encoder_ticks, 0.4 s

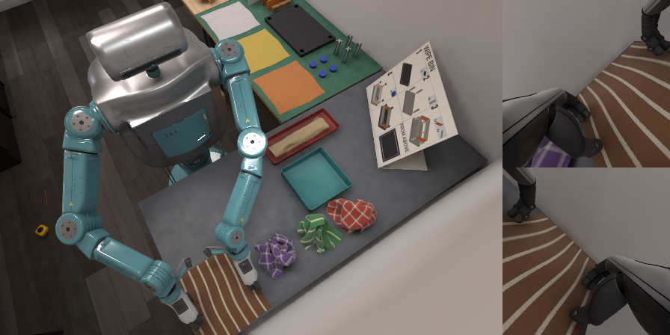R joints 67 38 -66 77 39 -55 43, 658 -252 776, 3 0 -100, 100 0 3, 46, tips 15 16 124, 21 77 125, 4 77 125. L joints 84 -10 -96 40 44 -56 69, 661 -51 775, 2 0 -100, -100 -1 -2, 45, tips 15 -17 124, 21 -76 125, 4 -77 125. Torso joints 235. Base. Camera 757 -40 1781, -40 19 -90, 51 86 -5
2813,2478,1296,2925,2493,1420,2541,46,15,16,124,21,77,125,4,77,125,2999,1931,959,2502,2552,1412,2829,45,15,-17,124,21,-76,125,4,-77,125,235,0,0,2048

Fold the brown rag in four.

2808,2472,1294,2912,2491,1429,2539,45,15,16,124,21,77,125,4,77,125,2978,1922,995,2477,2520,1416,2809,45,15,-17,124,21,-77,126,4,-77,125,235,0,0,2048
